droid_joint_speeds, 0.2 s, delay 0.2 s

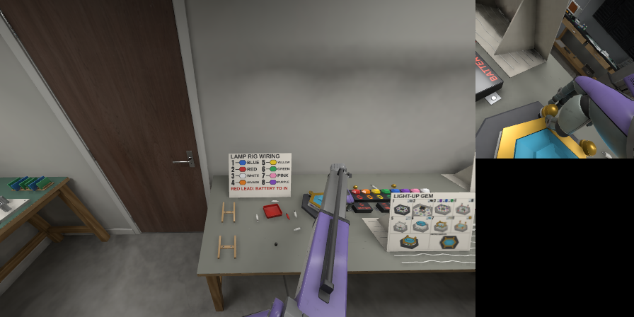R joints 45 85 308 -28 -110 130, 497 -572 939, 0 -1 -100, -100 -2 0, 18, tips 15 31 122, 23 64 123, 6 63 122, -8 28 65, -17 31 57. Torso joints 706. Base. Camera 43 150 1703, 80 -17 -57, -21 -98 0

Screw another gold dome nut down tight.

[-0.05, -0.01, -0.065, -0.23, 0.31, -0.57, 0.80, -0.003, -0.024, 0.003, 0.002, 0.023, 0.003, 0.000, 0.013, 0.003, 0.001, -0.006, 0.008, 0.000, 0.000, 0.000, 0.000, 0.000, 0.000, 0.00]
